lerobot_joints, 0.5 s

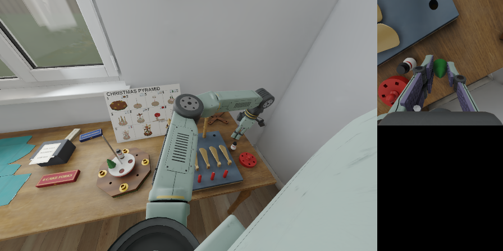R joints 34 102 102 73 83 92 39, 477 -555 69, 16 12 -98, 58 -81 0, 24. Torso joints 602. Base. Head -35 43. Camera 224 -48 597, 60 -42 -68, -57 -82 0
{"j1.pos": 34.5, "j2.pos": 101.8, "j3.pos": 101.6, "j4.pos": 73.0, "j5.pos": 82.5, "j6.pos": 91.5, "j7.pos": 38.6, "grip.pos": 20, "t1.pos": 601.9, "forward.pos": 0.0, "left.pos": 0.0, "turn_left.pos": 0.0, "pan.pos": -34.6, "tilt.pos": 43.0}

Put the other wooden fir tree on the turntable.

{"j1.pos": 15.9, "j2.pos": 108.2, "j3.pos": 96.5, "j4.pos": 92.7, "j5.pos": 78.4, "j6.pos": 92.7, "j7.pos": 33.8, "grip.pos": 12, "t1.pos": 601.9, "forward.pos": 0.0, "left.pos": 0.0, "turn_left.pos": 0.0, "pan.pos": -34.6, "tilt.pos": 43.0}
